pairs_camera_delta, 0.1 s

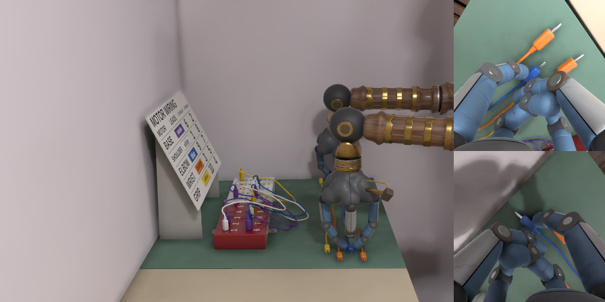R 348 82 1906, 10 84 54, -9 55 -83, 0, tips 0 18 150, 20 0 181, 0 -24 111, -6 0 175. L 288 215 1421, 6 97 25, -12 26 -96, 0, tips 0 -17 150, 15 0 179, 0 25 111, -13 0 179. Base. Camera 600, -6 -97 -25

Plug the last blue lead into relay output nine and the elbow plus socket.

R: position x=+1 y=+2 z=+2 rotation rx=+0.0 ry=+0.0 rz=+0.1 thumb thumb_x=+0 thumb_y=+3 thumb_z=-2 index index_x=-2 index_y=+0 index_z=-1 middle middle_x=+0 middle_y=-1 middle_z=+2 ring ring_x=-3 ring_y=+0 ring_z=+1 | L: position x=+0 y=+1 z=+0 grip=+1 thumb thumb_x=+0 thumb_y=-3 thumb_z=-4 index index_x=-4 index_y=-1 index_z=-1 middle middle_x=+0 middle_y=+1 middle_z=+2 ring ring_x=+4 ring_y=+0 ring_z=-2 | base forward=+0 left=+0 turn_left=+0.0
